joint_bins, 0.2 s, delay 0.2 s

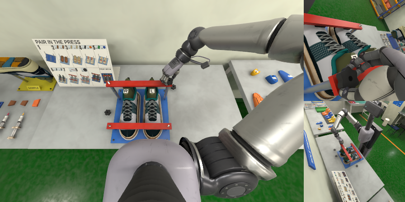R joints 140 36 30 105 -12 -61 -101, 405 -86 1025, 0 0 -100, -48 88 0, 27, tips 9 19 104, 22 58 105, 4 59 105, -9 35 49. Torso joints 792. Base. Head 0 66. Camera 111 -2 1442, 41 0 -91, 0 -100 0

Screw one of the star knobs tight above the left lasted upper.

151 121 107 153 139 175 168 35 128 128 129 128 127 128 128 128 128 128 129 127 128 128 128 128 128 128
